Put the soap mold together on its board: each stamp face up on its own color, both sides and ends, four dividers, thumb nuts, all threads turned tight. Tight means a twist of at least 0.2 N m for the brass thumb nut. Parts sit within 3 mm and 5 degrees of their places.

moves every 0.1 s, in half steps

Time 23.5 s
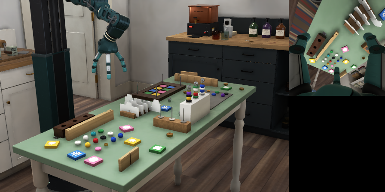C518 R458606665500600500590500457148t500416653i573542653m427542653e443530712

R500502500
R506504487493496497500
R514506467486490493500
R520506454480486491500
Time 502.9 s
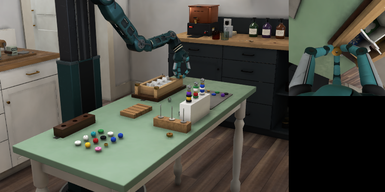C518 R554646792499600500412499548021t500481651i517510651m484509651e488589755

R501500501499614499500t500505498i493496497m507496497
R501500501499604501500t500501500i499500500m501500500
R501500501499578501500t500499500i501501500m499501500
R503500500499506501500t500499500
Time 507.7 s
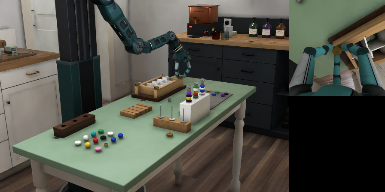C518 R554645792500600499400500498026t500478652i519511652m482510652e486592752

R501502499500398500500i500500501m499501501
R501502499500466500500t500504499i496498498m504498498
R501504499500550500500t500510496i490494494m510494494
R500504500500598500500t500513494i485491492m516491491
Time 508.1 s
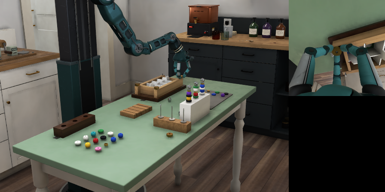C518 R554645792499600499401499485023t500480652i517510651m483510652e485594749

R500502503500612500500
R500500503500618500500t500509496i488493494
R501500501499618499500t500508497i490494495m512493494
R503500503497610500500t500503499i496497498m505497498
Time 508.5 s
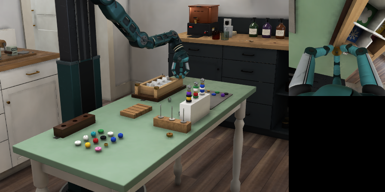C518 R554646792500600500431499572021t500481651i516509651m484509651e492585759

R503500503497600500500t500499500i501500500m499500500
R501500501497552500500t500499500
R501500501500476500500
R501502501501418501500
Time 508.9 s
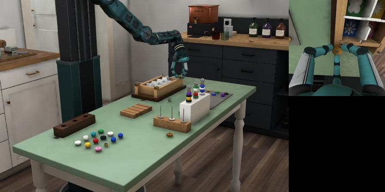C518 R554645793500600500441500581025t500479652i518511651m483510651e497578764

R499502499500394500500
R499502499500386500500t500501499
R500502497500384500500i498499499
R501502499500386500500t500498501i502501501m501499501
